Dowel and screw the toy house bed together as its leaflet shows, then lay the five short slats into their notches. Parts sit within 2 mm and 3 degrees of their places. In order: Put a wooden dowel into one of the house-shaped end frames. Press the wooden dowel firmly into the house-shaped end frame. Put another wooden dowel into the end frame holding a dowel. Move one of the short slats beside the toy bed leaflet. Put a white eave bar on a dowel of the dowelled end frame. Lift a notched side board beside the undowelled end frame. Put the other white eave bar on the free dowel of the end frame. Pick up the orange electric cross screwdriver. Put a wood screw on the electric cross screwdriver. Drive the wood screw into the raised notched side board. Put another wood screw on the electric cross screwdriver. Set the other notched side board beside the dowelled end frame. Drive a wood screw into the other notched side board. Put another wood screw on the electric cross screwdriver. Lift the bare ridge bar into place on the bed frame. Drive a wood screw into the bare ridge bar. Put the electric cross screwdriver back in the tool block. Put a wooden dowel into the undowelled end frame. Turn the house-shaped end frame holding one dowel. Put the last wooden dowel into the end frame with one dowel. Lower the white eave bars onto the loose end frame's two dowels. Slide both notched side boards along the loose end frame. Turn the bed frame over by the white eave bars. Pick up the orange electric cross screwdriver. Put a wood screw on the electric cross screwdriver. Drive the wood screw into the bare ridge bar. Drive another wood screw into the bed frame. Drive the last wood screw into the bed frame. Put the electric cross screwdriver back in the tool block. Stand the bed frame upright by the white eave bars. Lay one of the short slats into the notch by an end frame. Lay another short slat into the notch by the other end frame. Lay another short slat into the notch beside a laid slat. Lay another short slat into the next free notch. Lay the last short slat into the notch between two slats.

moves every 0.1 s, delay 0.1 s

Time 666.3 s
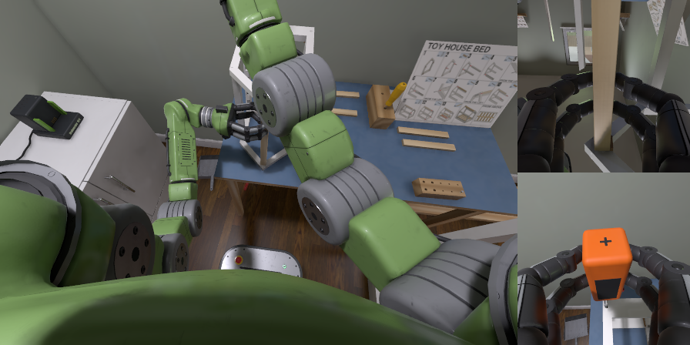C564 R491539422513546588599500485035t519476644i518527646m482528646r482478644e514552310 L505615349599500485515500599015t519515644i518484645m482484645r482515644e451630283

R501511502 L501500502
R501512502
hold
R500512503 L500500501
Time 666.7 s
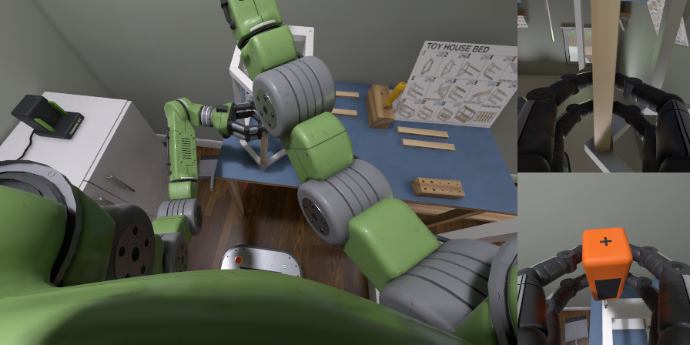C564 R491539422513545588599500485035t519476644i518527646m482528646r482478644e514553311 L505615350599500485515500599015t519515644i518484645m482484645r482515644e451630285

hold
hold
hold
hold
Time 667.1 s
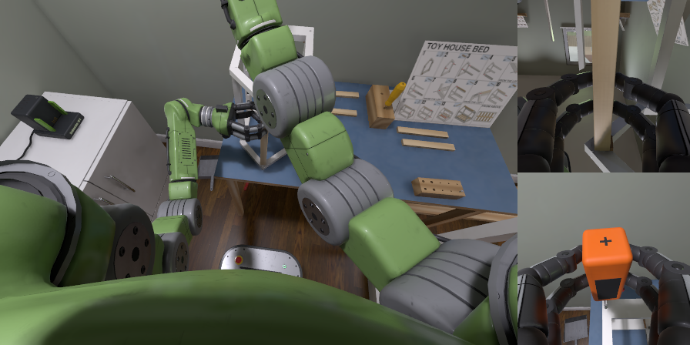C564 R491539423513545588599500486035t519476644i518527646m482528646r482478644e514553311 L505615350599500485515500599015t519515644i518484645m482484645r482515644e451630285

R500511502
hold
R500511502
hold
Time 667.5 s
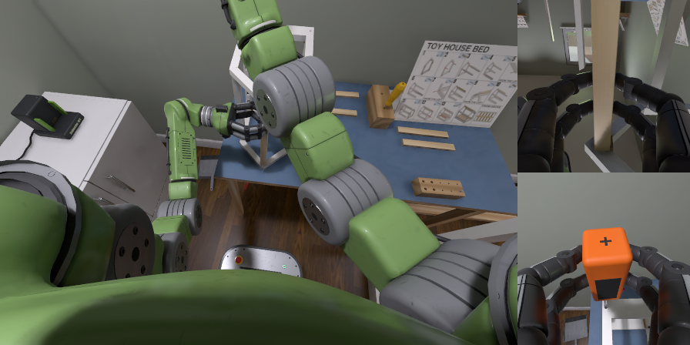C564 R491539423513545588599500486035t519476644i518527646m482528646r482478644e514553311 L505615350599500485515500599015t519515644i518484645m482484645r482515644e451630285

hold
R500511501
hold
hold
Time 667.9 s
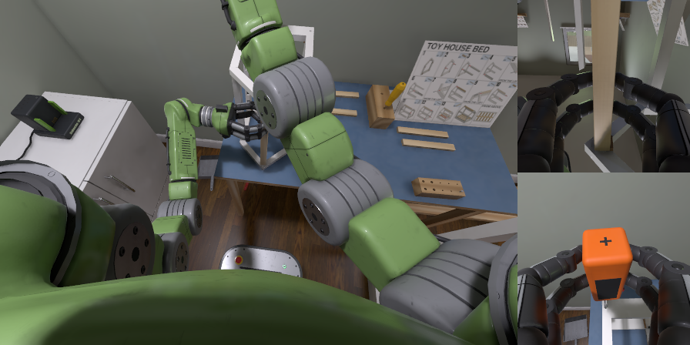C564 R491540423513545588599500486035t519476644i518527646m482528646r482478644e514554311 L505615350599500485515500599015t519515644i518484645m482484645r482515644e451630285

hold
hold
R499512502
R499513502 Lt500466478i499550457r499453465
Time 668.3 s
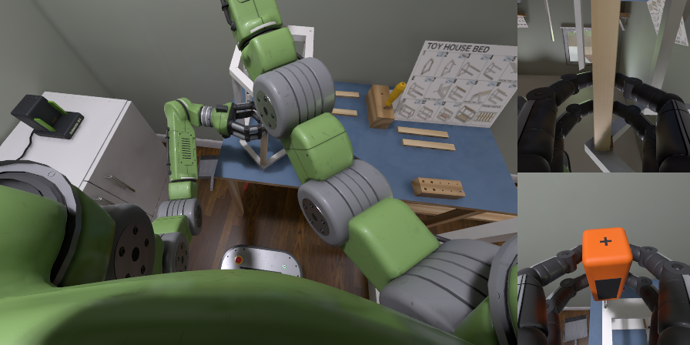C564 R491540423513545588599500486035t519476644i518527646m482528646r482478644e514554311 L505615350599500485515500599015t519515644i518484645m482484645r482515644e451630285

R499515503
R499516503 L500500502
R499518503i500446464m500445464r500548469
R499519504
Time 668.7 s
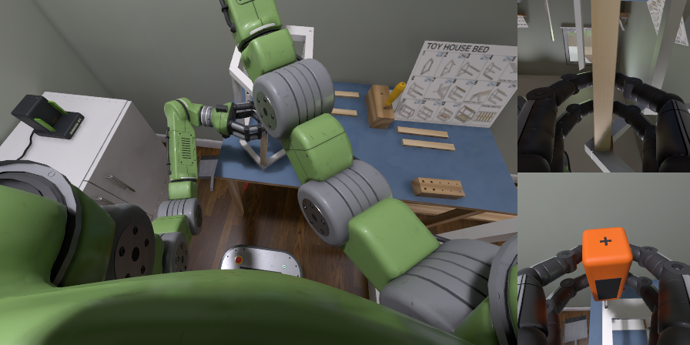C564 R491540423513545589599500486035t519476644i518527646m482528646r482478644e514554311 L505615351599500485515500599015t519515644i518484645m482485645r482515645e451630285

R499519504
R499519504
R499519504
hold
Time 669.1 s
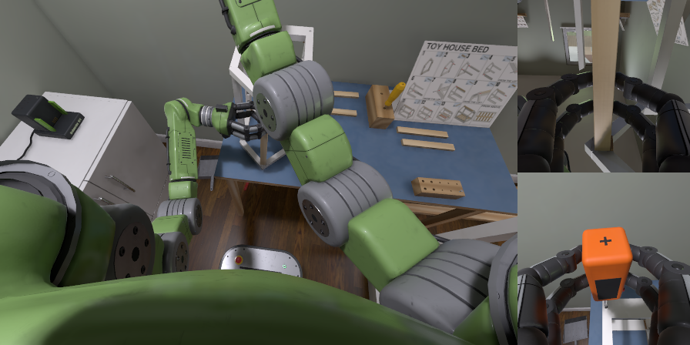C564 R491541423513544589599500486035t519476644i518527646m482528646r482478644e514555311 L505615351599500485515500599015t519515644i518484645m482485645r482515645e451630285

R499519504
hold
R499519504
R499519505
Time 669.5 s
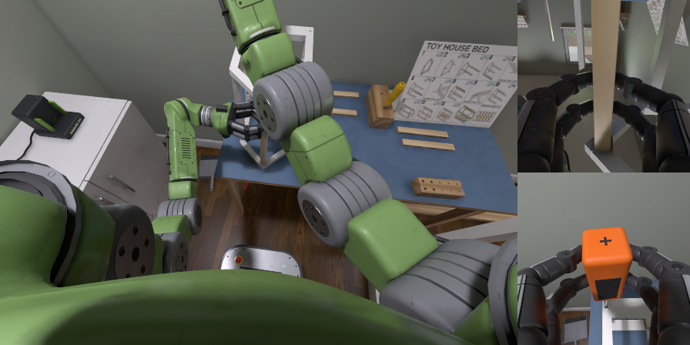C564 R491541423513544589599500486035t519476644i518527646m482528646r482478644e514555311 L505615351599500485515500599015t519515644i518484645m482485645r482515645e451630285

hold
R499519504
hold
R499519504
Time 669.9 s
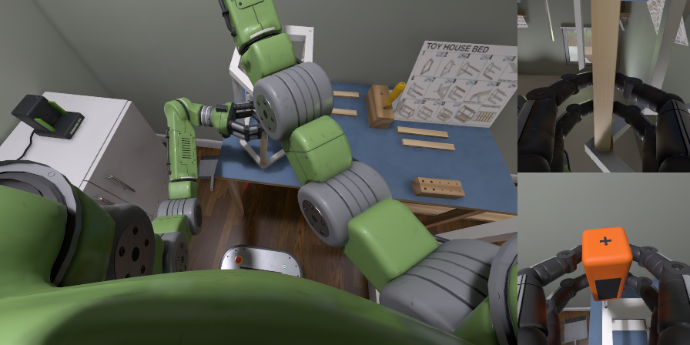C564 R491541423513544589599500486035t519476644i518527646m482528646r482478644e514556311 L505615351599500485515500599015t519515644i518484645m482485645r482515645e451630285

hold
hold
R499516503 L501500501
R499513502
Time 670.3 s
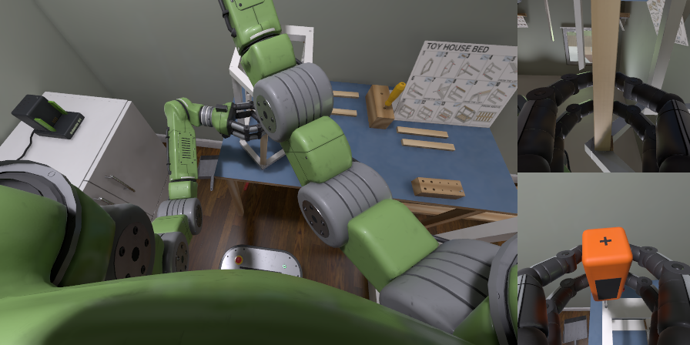C564 R491542423512545589599500486035t519476644i518527646m482528646r482478644e514556311 L505615351599500485515500599015t519515644i518485645m482485645r482515645e451630285

R499509502 L500500500
R500506501 L500500499
R500506500
hold
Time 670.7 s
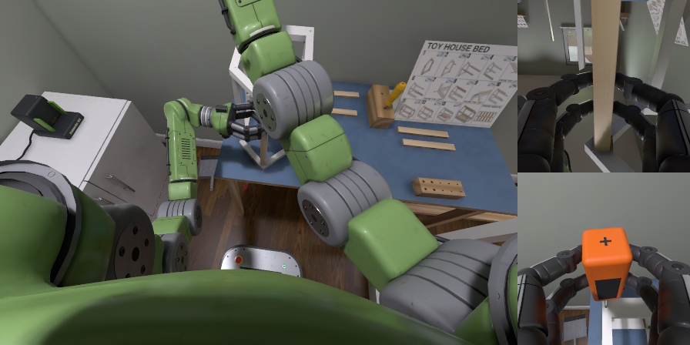C564 R491541422513546588599499486035t519476644i518527646m482528646r482478644e514555310 L505615350599500485515500599015t519515644i518485645m482485645r482515645e451630284

hold
R500508500
R500511501
R500513501 L501499501
R500516501
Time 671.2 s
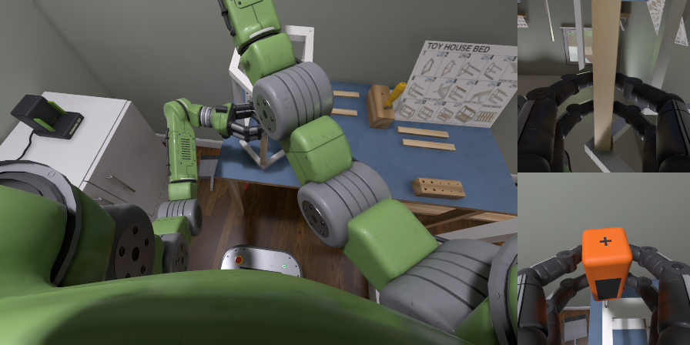C564 R491542422513545588599500486035t519476644i518527646m482528646r482478644e514555310 L505615350599500485515500599015t519515644i518485645m482485645r482515645e451630284

R500518502 L501500501
R500520503
R500520504
R499521504
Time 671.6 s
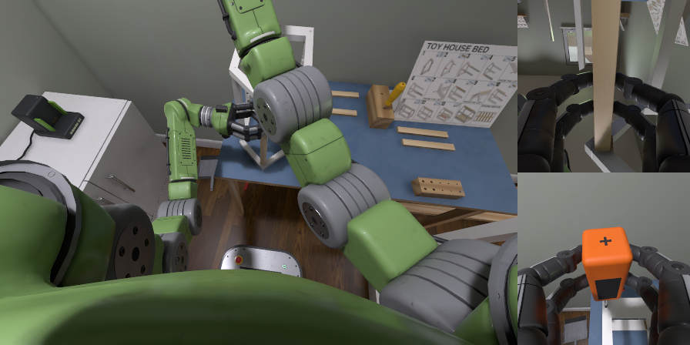C564 R491542422512544589599500486035t519476644i518527646m482528646r482478644e514557311 L505615350599500485515500599015t519515644i518485645m482485645r482515645e451630285

hold
hold
hold
hold
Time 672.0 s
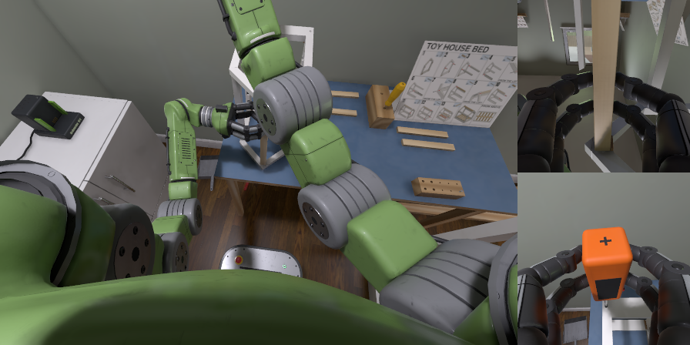C564 R491542423512544589599500486035t519476644i518527646m482528646r482478644e514557311 L505615350599500485515500599015t519515644i518485645m482485645r482515645e451630285

hold
R500520504
R500520504
R499520504
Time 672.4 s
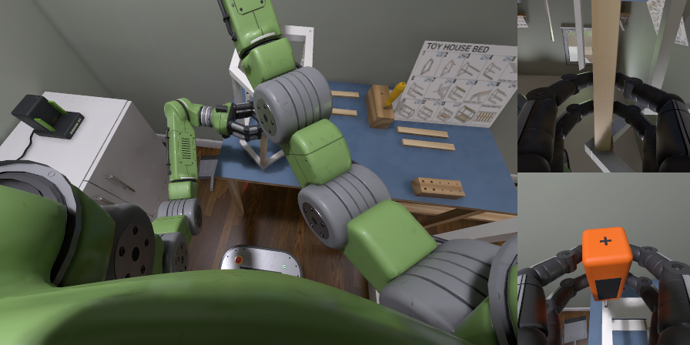C564 R491542423512544589599500486035t519476644i518527646m482528646r482478644e514557311 L505615350599500485515500599015t519515644i518485645m482485645r482515645e451630285

R499520504
Re498508502
R499520504 Le500500501
R499520504
